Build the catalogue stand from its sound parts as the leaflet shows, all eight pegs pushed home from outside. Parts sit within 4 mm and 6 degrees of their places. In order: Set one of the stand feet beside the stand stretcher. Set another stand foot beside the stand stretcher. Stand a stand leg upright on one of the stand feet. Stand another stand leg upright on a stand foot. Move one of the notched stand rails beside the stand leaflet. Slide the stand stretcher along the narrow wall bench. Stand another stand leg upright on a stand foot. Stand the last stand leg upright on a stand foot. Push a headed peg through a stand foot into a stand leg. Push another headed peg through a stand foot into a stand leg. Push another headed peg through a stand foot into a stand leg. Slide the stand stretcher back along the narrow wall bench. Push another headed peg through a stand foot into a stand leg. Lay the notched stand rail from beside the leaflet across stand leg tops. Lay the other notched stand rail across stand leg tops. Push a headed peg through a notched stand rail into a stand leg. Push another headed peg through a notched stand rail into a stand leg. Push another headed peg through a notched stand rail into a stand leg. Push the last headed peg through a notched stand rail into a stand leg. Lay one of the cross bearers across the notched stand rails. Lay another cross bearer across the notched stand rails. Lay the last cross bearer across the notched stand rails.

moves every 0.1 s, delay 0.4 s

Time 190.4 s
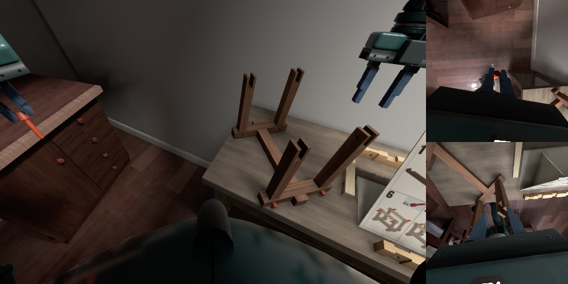C549 R585559330491597476594500467043e618515275 L410554313482597518570500571013e367533259 E500548

B502511504
B502509504
B501507503
B501505502
B501503501
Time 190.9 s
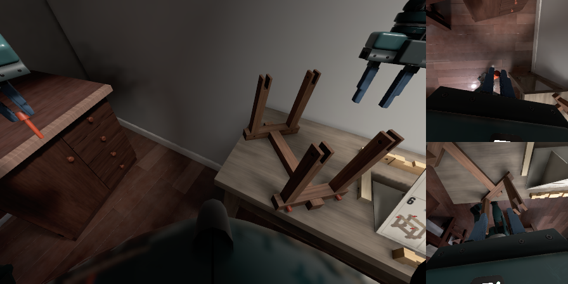C549 R585559330491597476594500467043e619515274 L410554313482597518570500571013e368533259 E500548

hold
hold
hold
hold
hold
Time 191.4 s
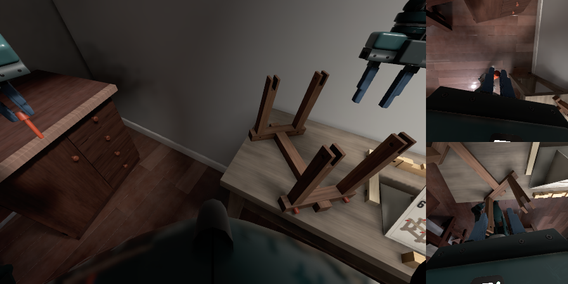C549 R585559330491597476594500467043e619515274 L410554313482597518570500571013e368533259 E500548

R498506501500499499508
R496513502499497498500
R492525504499493497500
R488536506499490497500
R485545506498487498500
